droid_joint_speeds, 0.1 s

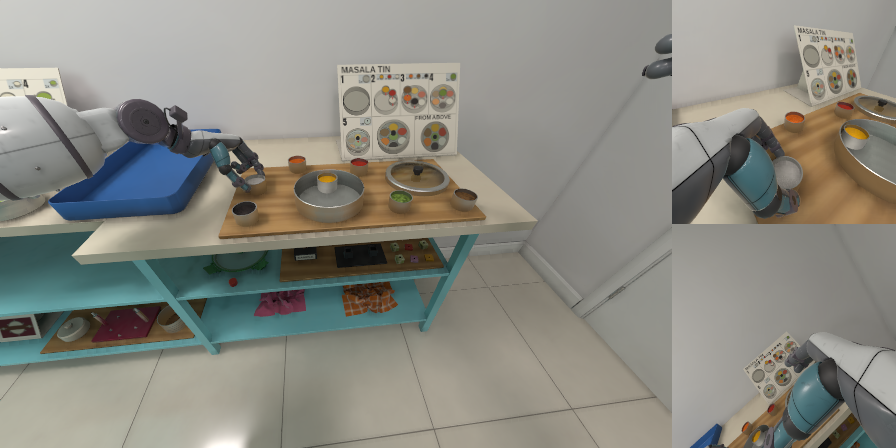R joints 67 65 9 137 -101 62 -83, 593 -226 1213, 29 90 -32, 95 -30 5, 119, tips 21 -14 152, 30 130 154, 6 130 155. L joints 124 80 -89 104 104 -42 30, 751 395 911, 1 -56 -83, -100 -1 0, 35, tips 21 -20 153, 22 -95 155, 8 -54 92. Torso joints 286. Camera 257 23 1244, 73 20 -65, 27 -96 0

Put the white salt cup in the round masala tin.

[0.00, 0.00, 0.00, 0.00, 0.00, 0.00, 0.00, 0.00, 0.000, 0.000, 0.000, 0.000, 0.000, 0.000, 0.000, 0.000, 0.000, 0.00, 0.00, 0.00, 0.00, 0.00, 0.00, 0.00, 0.73, -0.001, 0.021, 0.000, 0.000, 0.000, 0.000, 0.000, 0.000, 0.000, 0.000]
